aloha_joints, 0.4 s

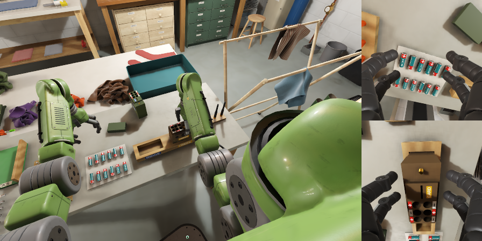R joints 18 -10 68 53 125 143 -64, 495 -328 965, 1 2 -100, -98 18 -1, 72, tips 18 -43 147, 18 44 147, -18 44 146, -18 -44 146. L joints -11 58 -2 46 135 128 -119, 682 83 990, 0 0 -100, 11 -99 0, 71, tips 18 44 147, 18 -43 146, -18 -43 146, -18 44 146. Torso joints 780. Base. Camera 99 -42 1620, 52 -34 -79, -54 -84 0
[-0.188, 1.012, -0.034, 0.811, 2.348, 2.228, -2.069, 0.57, 0.018, 0.044, 0.147, 0.018, -0.043, 0.146, -0.018, -0.043, 0.146, -0.018, 0.044, 0.146, 0.319, -0.175, 1.190, 0.922, 2.182, 2.500, -1.114, 0.57, 0.018, -0.043, 0.147, 0.018, 0.044, 0.147, -0.018, 0.044, 0.146, -0.018, -0.044, 0.146, 0.780, 0.000, 0.000, 0.000]

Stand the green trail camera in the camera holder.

[-0.188, 1.019, -0.049, 0.816, 2.350, 2.225, -2.067, 0.57, 0.018, 0.044, 0.147, 0.018, -0.044, 0.146, -0.018, -0.044, 0.146, -0.018, 0.044, 0.146, 0.319, -0.194, 1.427, 0.758, 2.077, 2.631, -1.218, 0.57, 0.018, -0.043, 0.147, 0.018, 0.044, 0.147, -0.018, 0.044, 0.146, -0.018, -0.044, 0.146, 0.781, 0.000, 0.000, 0.000]
